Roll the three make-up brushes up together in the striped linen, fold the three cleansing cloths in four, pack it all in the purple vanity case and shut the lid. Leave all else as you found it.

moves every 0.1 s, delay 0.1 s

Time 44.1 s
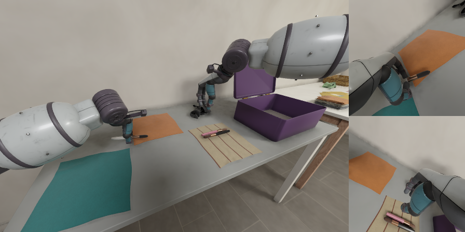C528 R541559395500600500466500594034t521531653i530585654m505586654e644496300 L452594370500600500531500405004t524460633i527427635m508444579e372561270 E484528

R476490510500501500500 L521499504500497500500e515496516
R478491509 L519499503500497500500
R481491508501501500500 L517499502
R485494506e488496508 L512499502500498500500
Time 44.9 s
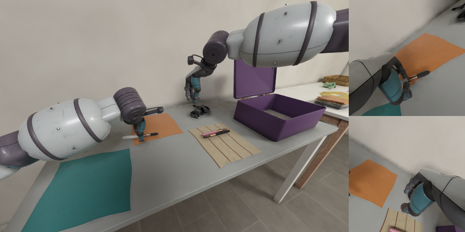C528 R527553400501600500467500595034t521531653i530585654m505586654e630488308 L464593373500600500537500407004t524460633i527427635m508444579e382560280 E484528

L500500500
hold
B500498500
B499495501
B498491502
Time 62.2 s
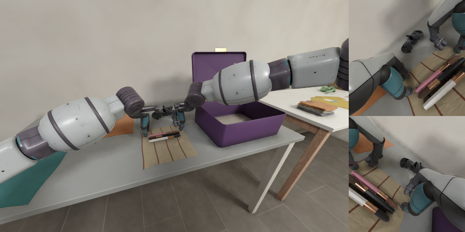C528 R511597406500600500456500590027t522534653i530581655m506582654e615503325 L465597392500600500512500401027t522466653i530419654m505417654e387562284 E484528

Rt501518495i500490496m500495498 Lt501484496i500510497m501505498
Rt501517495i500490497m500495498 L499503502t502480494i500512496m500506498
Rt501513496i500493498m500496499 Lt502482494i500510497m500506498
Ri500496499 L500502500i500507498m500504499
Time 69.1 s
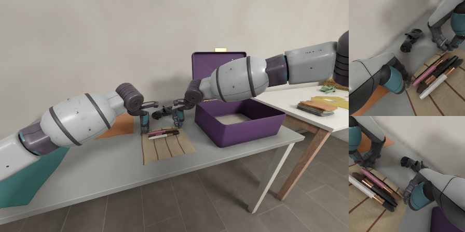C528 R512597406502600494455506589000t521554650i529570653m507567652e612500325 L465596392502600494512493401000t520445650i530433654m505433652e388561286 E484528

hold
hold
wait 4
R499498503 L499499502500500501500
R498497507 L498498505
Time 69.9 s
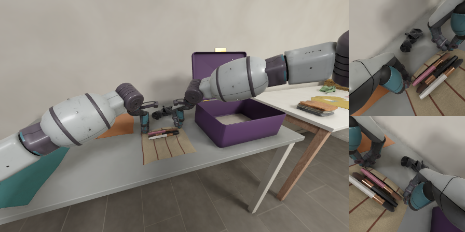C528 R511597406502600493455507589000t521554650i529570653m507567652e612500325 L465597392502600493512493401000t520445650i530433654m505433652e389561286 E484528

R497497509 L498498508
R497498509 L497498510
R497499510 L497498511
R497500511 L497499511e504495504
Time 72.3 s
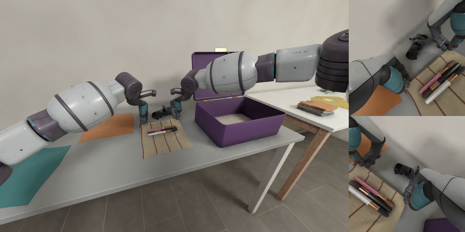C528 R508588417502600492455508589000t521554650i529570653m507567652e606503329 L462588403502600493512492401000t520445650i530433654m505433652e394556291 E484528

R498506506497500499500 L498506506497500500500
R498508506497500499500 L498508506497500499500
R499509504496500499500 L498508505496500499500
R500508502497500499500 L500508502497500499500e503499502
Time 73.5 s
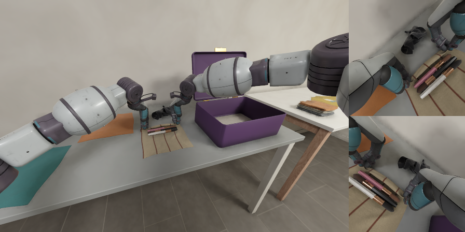C528 R509596414505599484456517588000t521554650i529570653m507567652e604506331 L462596400505599484511483402000t520445650i530433654m505434652e395558291 E484528

R500501498499500500500
R500500500 L500501500
hold
hold
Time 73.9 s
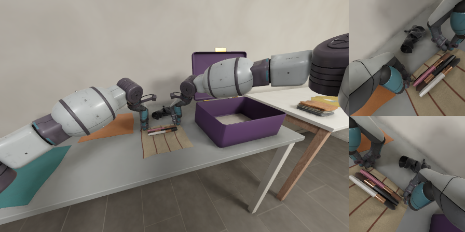C528 R509596413505598483456518588000t521554650i529570653m507567652e605506330 L463596399505598483511483402000t520445650i530433654m505434652e395559291 E484528

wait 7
R500501500501500500500
R500502500 L501501500
hold
Rt503515494i500488496 Lt504484494i499513495m501503499
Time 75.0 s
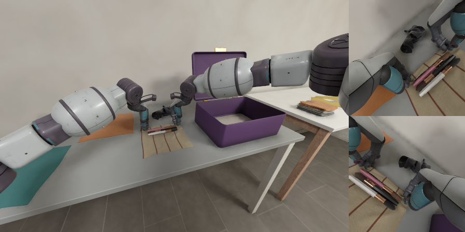C528 R509596413505599484456517588000t521554650i529570653m507567652e605506330 L463596399505598483511483402000t520445650i530433654m505433652e395559291 E484528

R499500501t502507498i500493498m500501500 L499500501t503494497i500506497m501500500
Rt501494502i501501501m499505502 L499499501t502505502i500499500m500496502
R499499502t500486502i501507501m499510502 L499499502t501515503i500491501m500491502
R500499502t501488503i500505501m499506502 L500499502t502512503i500494501m500495501
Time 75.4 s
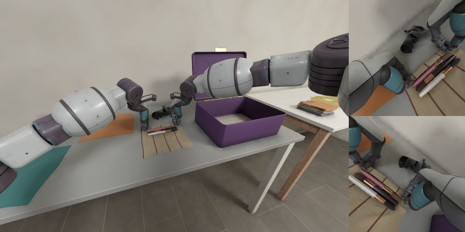C528 R509597414505599484456517588000t521551651i530570654m506570653e605506331 L463596399505598483511483402000t521447651i530433653m506431653e395559291 E484528

R500499502t500489502i500507501m500506501 L500499503t500511502i500493501m500494501
R500500502t500496500i500502500m500501500 L499499503t500503500i500499500m500499500
R499499503t500495500i500504500m500504500 Lt500504500i500496500m500496500
R499499503t500499500i500501500m500501500 L499500502t500501500i500499500m500499500
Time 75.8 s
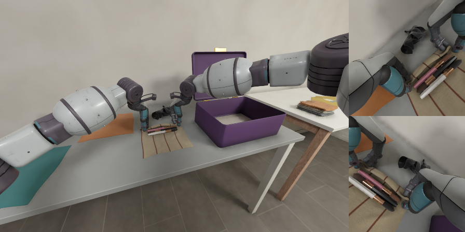C528 R509596415505599484456517588017t521539653i530577655m506577654e604506331 L462596400505598483511483402014t521459653i530425654m506425655e396558291 E484528

R499499502t500497500i500504500m500504500 L499500502t500504500i500495500m500496500
R499500501t500494500i500506500m500506500 L500500502t500507500i500493500m500493500
Rt500493500i500507500m500508500 L500499501t500509500i500491500m500491500
Ri500505500m500505500
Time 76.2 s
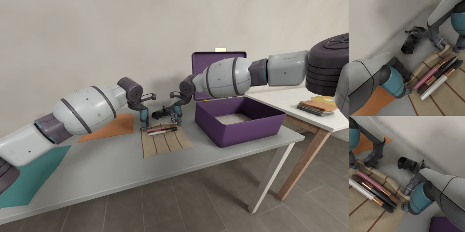C528 R508596415505599484456517588028t521534653i530582655m506582654e603506331 L462596401505598483511483402026t521465653i530419654m506419654e396558292 E484528

hold
hold
R500491500503498501500t500498500i500502500m500501500 L500492500503502501500t500501500i500499500m500499500
R500482500506495502500t500497500m500502500 L500484500507505501500t500503500i500498500m500498500
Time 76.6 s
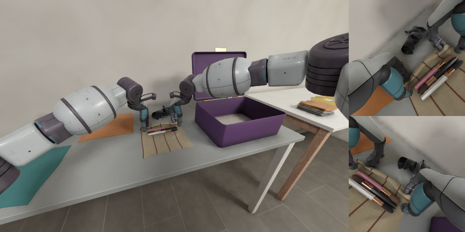C528 R508596415505599484456517588035t521530653i530586655m506586654e603506331 L462596401505599484511483402036t521470653i530414655m506414655e396558292 E484528

R500480499508491503500i500502500m500502500 L500481499509509502500i500498500
R500485499508487502500 L500486499508512503500t500502500
R500493500507485501500 L501492501506514503500
R500497502506484500500 L500496502505516503500
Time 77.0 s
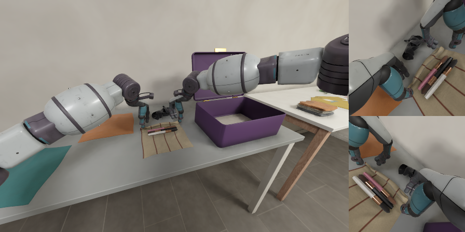C528 R508588416504600496442505581040t521528653i530588655m505588654e609505329 L462589402499600495497495400040t521472653i530412655m506412655e392557290 E484528

R499498501505484500500 L500498502504517503500e493499495
R499497501505483500500 L501498501504517503500
R500497501505483500500 L500497501504516503500
R500498500505484500500 L500498500504516503500
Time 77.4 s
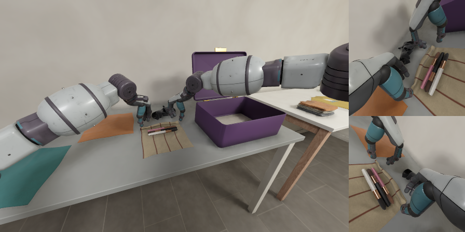C528 R508587417504600505424500565040t521528653i530588655m505588654e613509328 L462588402494600502473500404040t521472653i530412655m506412655e390557287 E484528

R499498501505484500500 L500499501504517503500
R499499500505483499500 L500499501504517502500
R499499500505483499500 L500498501504516502500
R500499500505484499500 L500499500504516503500e497497499
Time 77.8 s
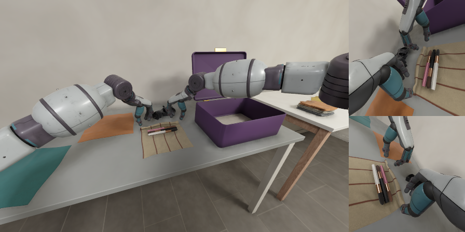C528 R507587417502599513410496544040t521528653i530588655m505588654e615514328 L462587403491599510450504413040t521472653i530412655m506412655e388558286 E484528

R500499501505484500500 L501499500503517503500
R500500501504483500500 L500499500504517503500
R500500501504483499500 L500500500504517503500
R500500501505483499500 L500500500504516503500
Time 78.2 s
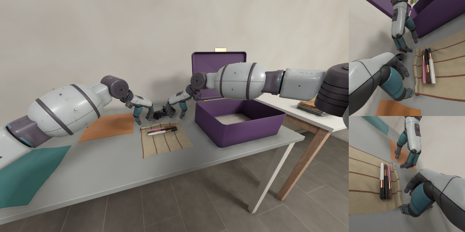C528 R507586417499598520402494521040t521528653i530588655m505588654e616520329 L462586403490598518430506429040t521472653i530412655m506412655e387558285 E484528

R500500500505484499500 L500500500503516503500
R501500500505484499500 L500500500503517503500
R500500500505483500500 L500499500504517503500
R499500501505483500500 L500500500504516503500
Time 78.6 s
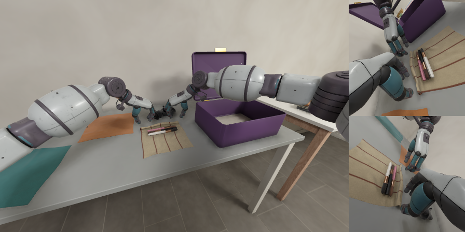C528 R507586418494596527400495496040t521528653i530588655m505588654e616525330 L462586404491596526414506449040t521472653i530412655m506412655e387559285 E484528

R500501501504485499500 L500501500503515503500
R500500500504487499500 L501500500503513503500
R500501500503490499500 L500500500502510502500e501498501
R500500500502493500500 L500500499502507501500
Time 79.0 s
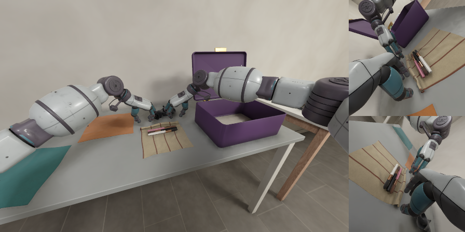C528 R507586418488594531403496475040t521528653i530588655m505588654e615529331 L462586404493594533405504468040t521472653i530412655m506412655e388561285 E484528

L500500500501504501500
R500500500500499500500
hold
hold
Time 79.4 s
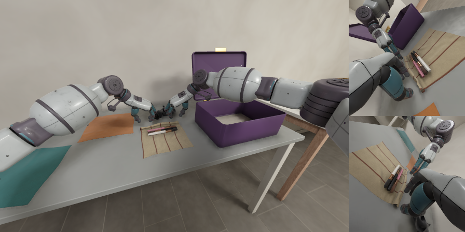C528 R506586418486594532405496470040t521528653i530588655m505588654e614530332 L462586404493594534404503473040t521472653i530412655m506412655e389560286 E484528

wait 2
R497501502500501500500 L501502500500498499500
R494503504500502500500 L502504501500496499500
R492506505500504501500 L503507502500495498500
R492507506500505502500 L504508502501494497500
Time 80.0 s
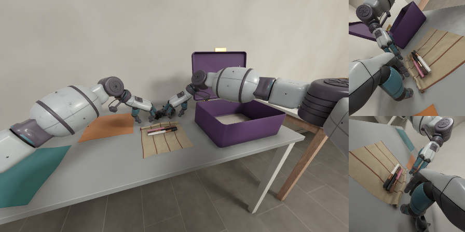C528 R505587419487594532404496472040t521528653i530588655m505588654e613530332 L463587404493594534405504469040t521472653i530412655m506412655e388561286 E484528

R494508505500505502500 L503510501501493497500
R495509504500505501500 L502510500501493498500
R498510502500503501500 L501509500
R499510501 L500509500
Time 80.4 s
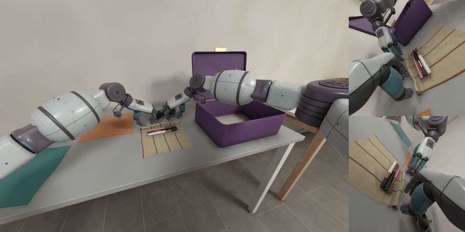C528 R502590421488594532402494479040t521528653i530588655m505588654e611531333 L464591405493594534409508460040t521472653i530412655m506412655e388564284 E484528

R501510500 L500509501
R500509500500501500500 L500509500
R500508500 L500507500
R500506500500500500500 L499504500
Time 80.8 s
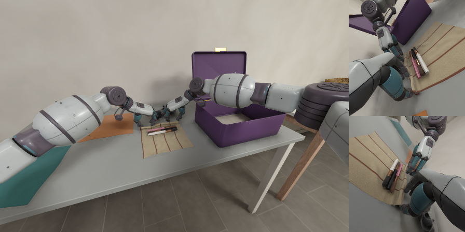C528 R502594421487594532402494480040t521528653i530588655m505588654e611533333 L464595405493594534409508460040t521472653i530412655m506412655e387566283 E484528

L500502500
R500501500
L500500500
hold
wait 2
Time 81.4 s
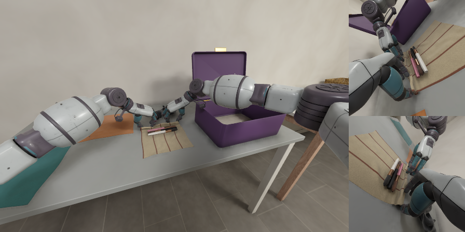C528 R502595421487594532402494480040t521528653i530588655m505588654e611534333 L464595405493594534409508460040t521472653i530412655m506412655e388566283 E484528

R500501500
R500502500 L500501500
R500502500 L500502500
R500502500 L500503500
R500503500 L500503500
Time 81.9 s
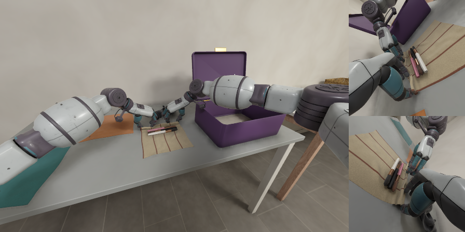C528 R502596421487594532402494480040t521528653i530588655m505588654e611534333 L464596405493594534409508460040t521472653i530412655m506412655e388567283 E484528

R500503500 L500503500
R500500500 L500500500
hold
hold
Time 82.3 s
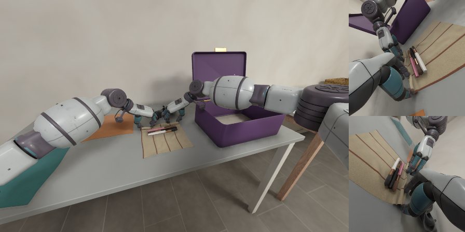C528 R502597421487594532402494480040t521528653i530588655m505588654e611534333 L464596405493594534409508460040t521472653i530412655m506412655e388567283 E484528

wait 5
R500501500 L500501500
R500502500t501500500 L499502500
L499502501
R499502501 L500502501
R499502501 L500502501
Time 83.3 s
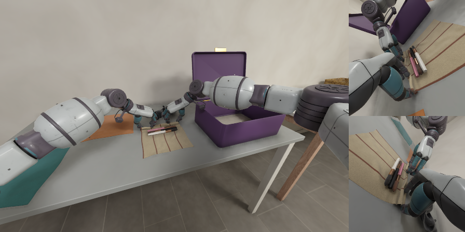C528 R502597421487594533402494480040t521528653i530588655m505588654e611534333 L464597405493594534409508460040t521472653i530412655m506412655e388567283 E484528

R499502502 L500502502t501500500
R499502503 L499502504
R499502504 L498502506
R499502505 L498501506
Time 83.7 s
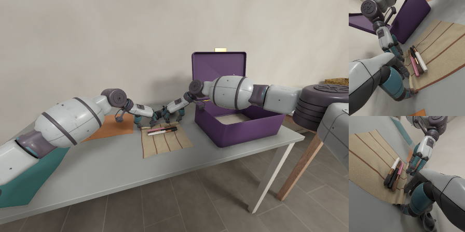C528 R502597422488594532402494480040t522528653i530588655m505588654e611534334 L463597406493594534409508460040t521472653i530412655m506412655e388567284 E484528

R498501506 L499501506
R498501505 L499501506
R498501505 L498500506
R499501505 L498500505
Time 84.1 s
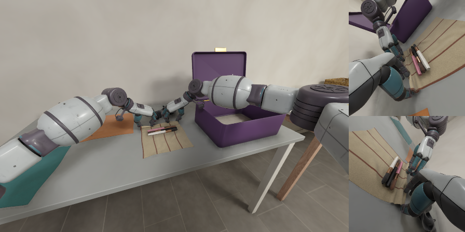C528 R501596423488594532402494480040t522528653i530588655m505588654e609535334 L463597408493594534409508460040t522472653i530412655m506412655e389567285 E484528

R499501505 L498500506
R499500505 L498500506
R499500505 L499500505
R499500505t499500500 L499500505
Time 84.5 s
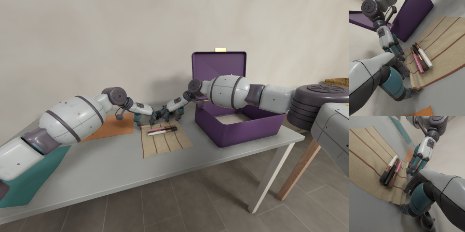C528 R501596425487594532402494480040t522528653i530588655m505588654e607535335 L462597410493594534409508460040t522472653i530412655m506412655e391567286 E484528

R499500504 L498500506
R498500504 L498500506
R498500503 L499501504
hold
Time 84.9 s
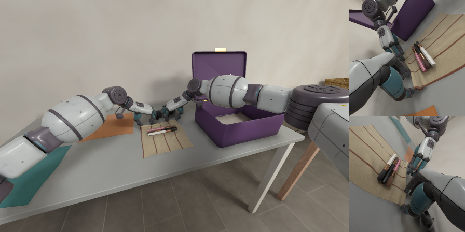C528 R500596427487594532402494480040t521528653i530588655m505588654e606535335 L462597412493594534409508460040t522472653i530412655m506412655e392566287 E484528

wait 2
Lt500501500
R500501501
R500502501 Lt499501500
R500503501
R500504501
Rt501500500
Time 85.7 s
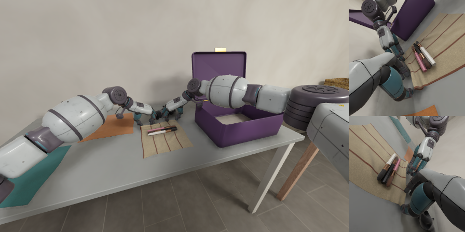C528 R500597428487594533402494480040t521528653i530588655m505588654e605536336 L461597413493594534409508460040t521472653i530412655m506412655e392566287 E484528

hold
Rt501499500
Lt501500500
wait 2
R500504501
Rt501505500i500496500m500498500
Rt501512498i500492498m500496499
Rt502519496i500488497m501494498
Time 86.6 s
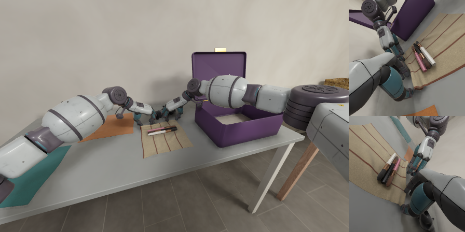C528 R500597428488594533402494480037t521529653i530586655m506587654e605535336 L461597413493594534409508460040t521472653i530412655m506412655e392566287 E484528

Rt502513497i500492498m500495499
Rt501503500i500498500m500498500
Rt500496502i500501501
R501503501t499494502i500502501m500500501
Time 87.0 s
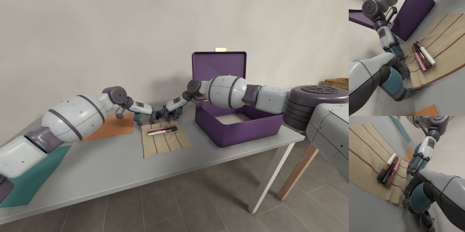C528 R500597428487594532402494480017t522542651i530578652m506582653e605536336 L461597413493594534409508460040t522472653i530412655m506412655e392566287 E484528

R500504501
Rt500495501i500502501
hold
Rt500495501i500503501
Lt500500501
Rt500495501
Ri500504501
Rt500495501m500501500 L500501501
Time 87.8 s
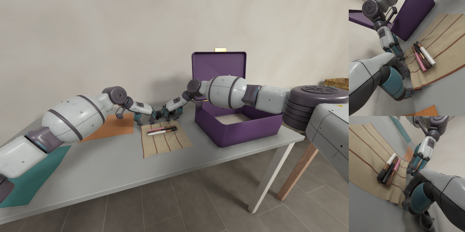C528 R500597428487594532402494480022t521538652i530579653m506582654e605536336 L461597413493594534409508460040t522472654i530412655m506412655e392566287 E484528

hold
Rt501504500i500498500m500498500 Lt499500499
Rt502513497i500493498m500495498
Rt503521494i500487496m500492497
Rt502519494i500487496m500493498
R501504501i500491498m500495499 Lt501501500
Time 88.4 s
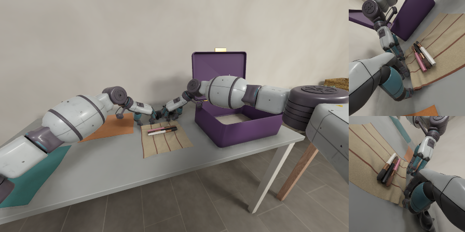C528 R500597428487594532402493480007t523549649i530574652m506578652e605536336 L461597413493594534409508460040t521472653i530412655m506412655e392566287 E484528

Rt500505499
Rt500502500i500496499m500498500
R501504501t500499501i500498500m500500501
R501505501t499496502i500500501m500501502
Rt499495502
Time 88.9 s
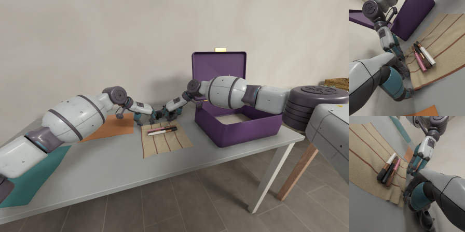C528 R500597428487594532402493480000t523554648i530570651m506572652e605536336 L461597413493594534409508460040t522473653i530412655m506412655e392566287 E484528

R501505501t499495502i500501501
R501505501t500501500i500498500m500498500
hold
Rt501510497i500494499m500496499
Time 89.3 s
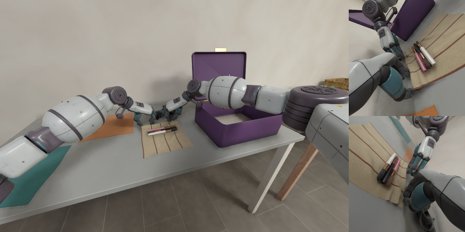C528 R500597428487594532402493480000t522550650i529569652m506573653e605536336 L461597413493594534409508460040t522473653i530412655m506412655e392566287 E484528

Rt502513495i500491497m500495498
Rt502514495i500490497m500495498
R502505501i500489496
Rt502512495m501497499
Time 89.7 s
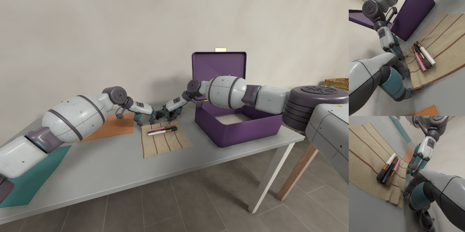C528 R500597428487594532402493480000t522556649i530569653m506567651e605536336 L461597413493594534409508460040t522473653i530412655m506412655e392566287 E484528

Rt502512495i499488496
hold
Rt502513495m500498500
Ri500488495
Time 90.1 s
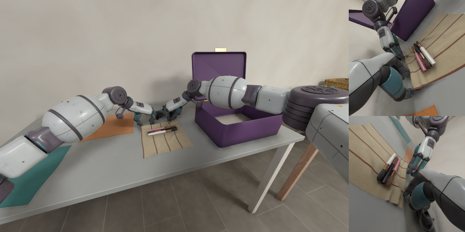C528 R500597428487594532402493480000t522556649i529568653m506566651e605536336 L461597413493594534409508460040t522473653i530412655m506412655e392566288 E484528

R501505502i500487495
Rt502514494m500498499
hold
Rm500497499
R501503501 L500499501
R501501501t500493504i500501502m499502503 L500498501
Rt500495504i500500502m500500503 L500498501
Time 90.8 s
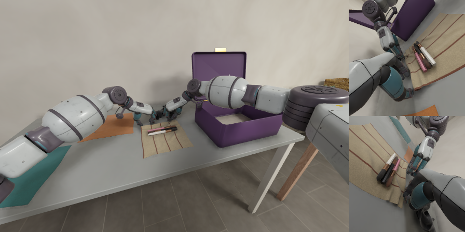C528 R500597428487594532402493480000t521556650i529568653m506565652e605536336 L461596413493594534409508460040t522473653i530412655m506412655e392566287 E484528

R501501501i500498501m500499502
Rt500502501i500495500m500496501
Rt500505500i500494500m500495500
R500501500i500493499
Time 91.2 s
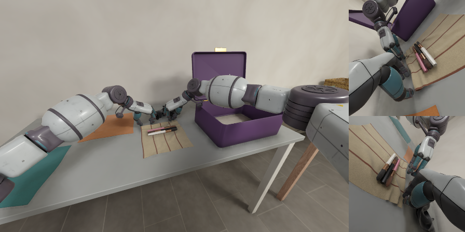C528 R500596428487594532402493480000t521551654i529567655m506564655e605536336 L461596413493594534409508460040t522473653i530412655m506412655e393566288 E484528

Rt501509497i500493497m500497498
Rt502520493i500486495m500493497
Rt504529488i499481492m501490495 L500500500
hold
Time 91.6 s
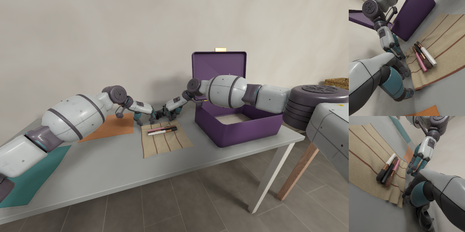C528 R500596428487594532402494480000t521553654i531564655m505561654e605535336 L461596413493594534409508460040t522473653i530412655m506412655e393566287 E484528

hold
Ri499481492
R500500501t504525489i499483492m500494496 L500499500t500498500i500503500m500503500
R500498501t503510495i500495497m500506500 L500496500i500501500m500501500
R499495500t502489499i501511500m500514500 L500492500t500490499i500506499m500503499
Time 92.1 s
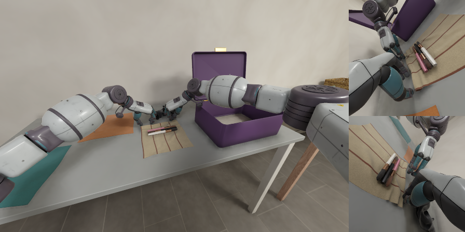C528 R500596428487594532402494480000t519553653i528565655m506560654e605535336 L461595413493594534409508460038t522472653i530414655m506413655e393566287 E484528

R499492499t502478501i501520500m499523501 L500489498t500499500i500501500m500501500
R500492498t502480501i501518500m500519501 L501490497t500497500i500503500m500502500
R500494497t500486501m500512500 L501494495t500503501i500498501m500500501
R500496496 L503498492i500499500
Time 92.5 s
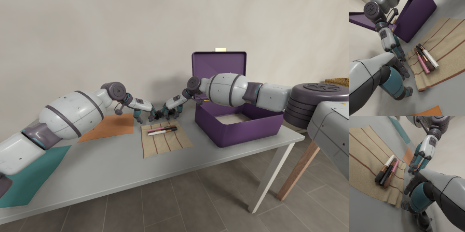C528 R500594427487594532402494480028t522535653i529583655m505583655e605534336 L462591412493594534409508460032t522468653i530416654m506415654e392564288 E484528

R500498494 L503499488
R501499492 L504499486
R501499491 L504499486m500500499
R501500493 L503501488
